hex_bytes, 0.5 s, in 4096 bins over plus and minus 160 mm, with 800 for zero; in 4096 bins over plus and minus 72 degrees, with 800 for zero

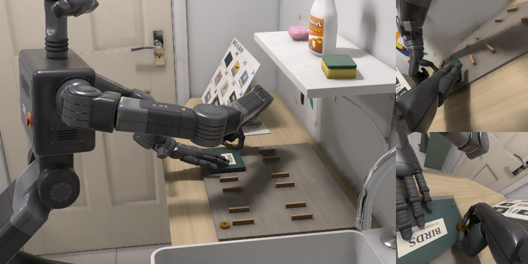R 87 758 1599, 1 100 -1, -73 1 68, 9, tips 17 29 105, 18 63 107, 7 43 73, -10 40 65, -21 39 59. L -26 792 1456, 22 98 5, -95 22 -23, 30, tips 56 -104 74, 26 -144 97, 4 -153 102, -18 -145 97, -40 -123 85. Base. Camera 1560, -1 40 92, 100 3 0

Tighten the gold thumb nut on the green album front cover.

8137E47FB7F8801D25FFF8188947B18157847B68018017C88017FF7CF80A80E7D9806801800800800800D94800800800800800800800800800800800800800800800800800800
